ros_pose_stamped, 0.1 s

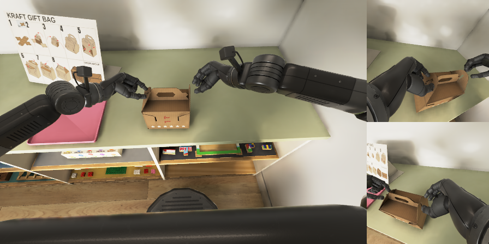R 456 -65 997, 1 64 -77, 100 -1 0, 22, tips 15 28 125, 21 66 126, 4 65 125, -13 66 122, -28 68 109. L 459 121 973, -1 -83 -56, -100 2 0, 11, tips 15 -29 124, 15 -65 125, 6 -44 74, -10 -40 66, -22 -40 59. Base. Head -2 57. Camera 74 -3 1390, 52 -2 -85, -4 -100 0
right_pose: {position: {x: 0.4561, y: -0.0650, z: 0.9967}, orientation: {x: -0.668, y: -0.660, z: -0.244, w: 0.240}}
right_gripper: {position: 0.0219}
right_thumb: {thumb_x: 0.0146, thumb_y: 0.0285, thumb_z: 0.1246}
right_index: {index_x: 0.0212, index_y: 0.0657, index_z: 0.1255}
right_middle: {middle_x: 0.0042, middle_y: 0.0650, middle_z: 0.1249}
right_ring: {ring_x: -0.0127, ring_y: 0.0657, ring_z: 0.1218}
right_little: {little_x: -0.0278, little_y: 0.0677, little_z: 0.1094}
left_pose: {position: {x: 0.4586, y: 0.1208, z: 0.9726}, orientation: {x: 0.619, y: -0.630, z: 0.329, w: 0.335}}
left_gripper: {position: 0.0105}
left_thumb: {thumb_x: 0.0148, thumb_y: -0.0287, thumb_z: 0.1241}
left_index: {index_x: 0.0151, index_y: -0.0649, index_z: 0.1255}
left_middle: {middle_x: 0.0060, middle_y: -0.0435, middle_z: 0.0742}
left_ring: {ring_x: -0.0098, ring_y: -0.0401, ring_z: 0.0661}
left_little: {little_x: -0.0216, little_y: -0.0395, little_z: 0.0590}
base: {forward: 0.0000, left: 0.0000, turn_left: 0.000}
head: {pan: -0.040, tilt: 0.993}

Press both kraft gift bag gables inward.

right_pose: {position: {x: 0.4552, y: -0.0761, z: 0.9778}, orientation: {x: -0.657, y: -0.649, z: -0.274, w: 0.268}}
right_gripper: {position: 0.0218}
right_thumb: {thumb_x: 0.0145, thumb_y: 0.0286, thumb_z: 0.1246}
right_index: {index_x: 0.0212, index_y: 0.0656, index_z: 0.1256}
right_middle: {middle_x: 0.0042, middle_y: 0.0651, middle_z: 0.1249}
right_ring: {ring_x: -0.0127, ring_y: 0.0658, ring_z: 0.1218}
right_little: {little_x: -0.0277, little_y: 0.0684, little_z: 0.1094}
left_pose: {position: {x: 0.4586, y: 0.1206, z: 0.9728}, orientation: {x: 0.619, y: -0.629, z: 0.329, w: 0.335}}
left_gripper: {position: 0.0109}
left_thumb: {thumb_x: 0.0150, thumb_y: -0.0286, thumb_z: 0.1240}
left_index: {index_x: 0.0149, index_y: -0.0646, index_z: 0.1254}
left_middle: {middle_x: 0.0059, middle_y: -0.0435, middle_z: 0.0743}
left_ring: {ring_x: -0.0098, ring_y: -0.0399, ring_z: 0.0654}
left_little: {little_x: -0.0214, little_y: -0.0395, little_z: 0.0591}
base: {forward: 0.0001, left: 0.0000, turn_left: 0.000}
